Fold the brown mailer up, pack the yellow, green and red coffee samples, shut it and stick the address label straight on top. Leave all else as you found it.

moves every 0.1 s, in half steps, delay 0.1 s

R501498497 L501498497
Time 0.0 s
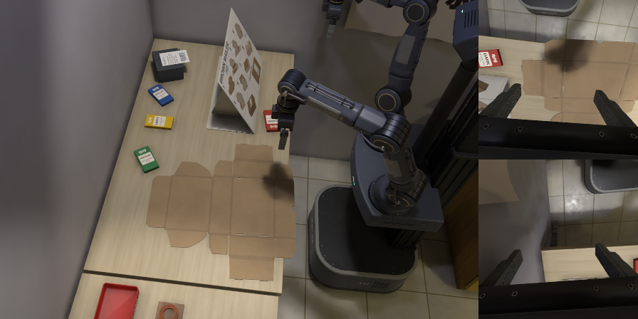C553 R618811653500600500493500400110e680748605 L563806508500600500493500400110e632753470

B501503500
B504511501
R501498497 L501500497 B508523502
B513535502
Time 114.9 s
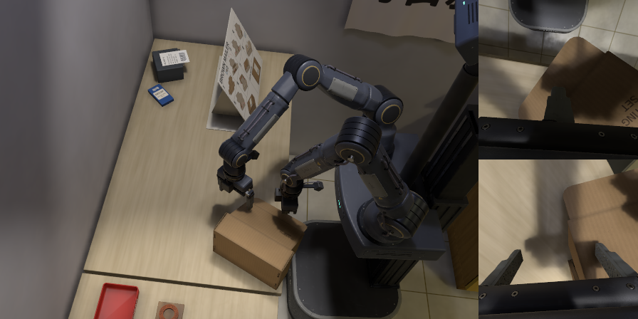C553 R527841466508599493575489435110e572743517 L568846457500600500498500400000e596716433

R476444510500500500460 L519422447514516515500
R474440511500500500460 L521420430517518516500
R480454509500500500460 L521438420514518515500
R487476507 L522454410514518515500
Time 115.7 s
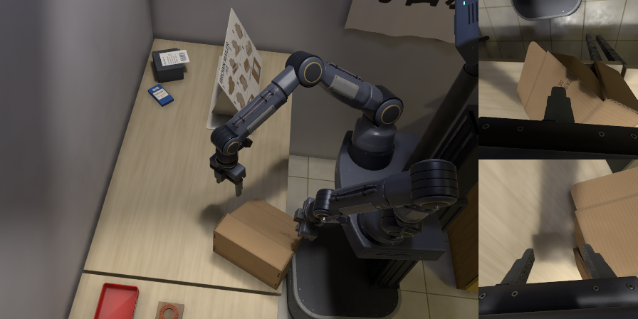C553 R521829468508599493575489435070e573741519 L576825427482596522475517405000e634707397

L513504416512516513500
L505530424512516513500e476512473
L496556435512518513500e437528450
L487580443512518515500e415552421
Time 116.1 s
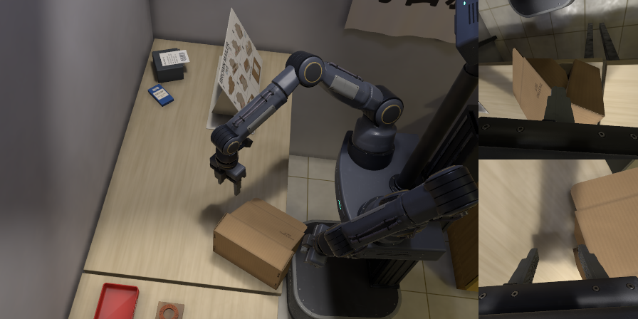C553 R521829469508599493575489435060e573741519 L578828411476592532463522410000e631709391

L482592455513518517500
L485578473512514513500
L489560482509512510500
L496534491504508507500
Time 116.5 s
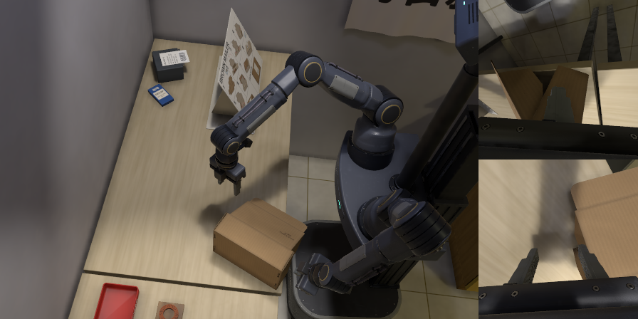C553 R521829468508599493575489435060e573741519 L574845402472585544451527417000e619723373

L499512498
hold
hold
hold
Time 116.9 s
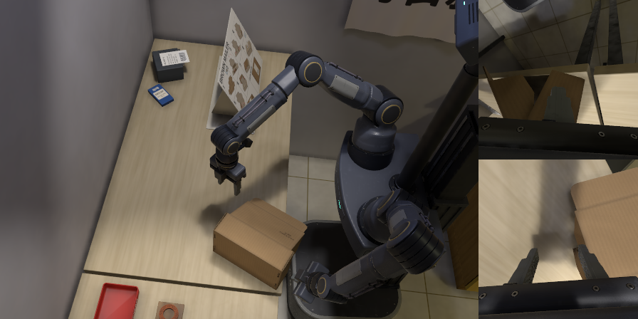C553 R521829469508599493575489435060e573741519 L573848401471584546448526419000e618725371

hold
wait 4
R497502503499500502500
R488506503500500508500
R478512502500498515500
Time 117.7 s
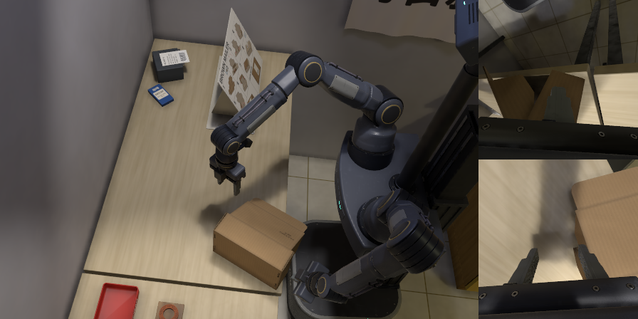C553 R520830469506600493575491435060e573741519 L573848401471584545448526419000e618725371

R467516498501498518500e495510497
R454520498500498525500e492514500
R443520496498496532500e491514498
R438520491497492536500e495512495
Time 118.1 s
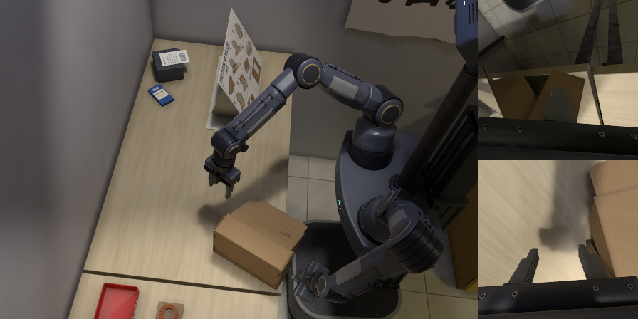C553 R510833468489599493577503436060e572743518 L573848401471584545448526419000e618725371

R430518485496488540500e494514493
R427512475493486543500e492514494
R429506467489482546500e492514494
R433504456485476547500e492518494
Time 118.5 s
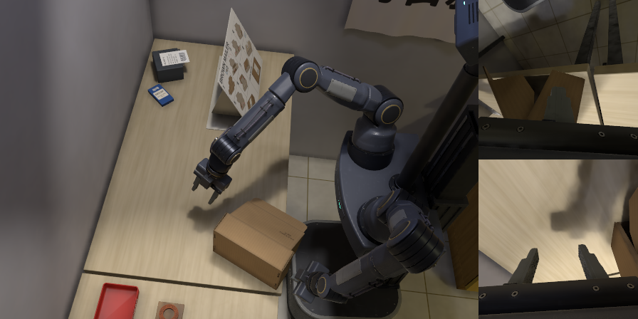C553 R496837463462591486579524443060e570746517 L573848401471584545448526419000e618725371

R444496442483470548500e492520492
R459492430481464546500e492520492
R479488419478458543500e492520492
R500486411477452539500e490522492
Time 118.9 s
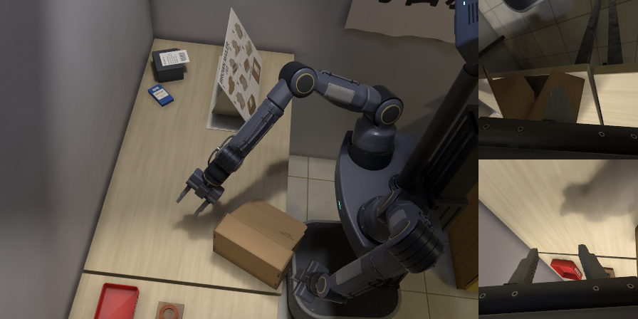C553 R486836449442573463580543459060e568750515 L573848401471584545448526419000e618725372

R518486411476448535500e490524494
R506476436480446540500
R492470469483444548500
R486466495489444552500
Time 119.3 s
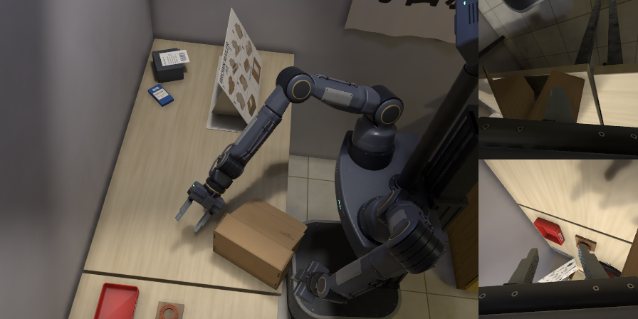C553 R486832435445549433576562482060e566755516 L573848401471584545448526419000e618725371

R496470507493446553500
R505472517495448553500
R513480526494452549500
R523488533496454547500
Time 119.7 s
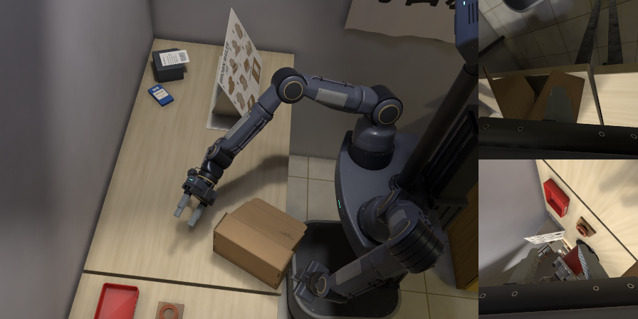C553 R487827438460528413551586504060e563762522 L573848401471584545448526419000e618725371

R531494533496458540500
R536498536497462536500
R536502536498464532500
R534504535498470525500
